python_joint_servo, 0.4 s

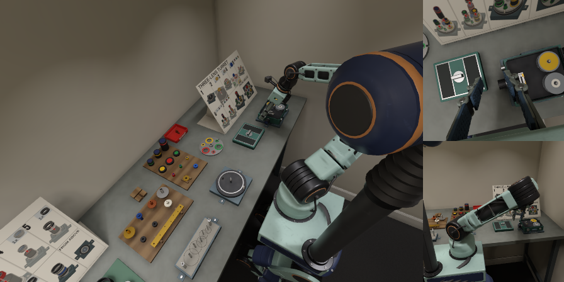R joints 127 53 88 114 131 -53 -22, 306 -392 101, 37 -2 -93, 0 -100 2, 48. Torso joints 297. Base. Camera 50 408 809, 42 -53 -74, -84 -53 -10
arm.servo_j([2.208, 0.923, 1.529, 1.985, 2.292, -0.927, -0.384])
arm.gripper.move(0.048)
torso.move(0.297)
base.move(0.000, 0.000, 0.000)

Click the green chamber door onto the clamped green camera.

arm.servo_j([2.384, 0.949, 1.639, 2.278, 2.268, -0.660, -0.279])
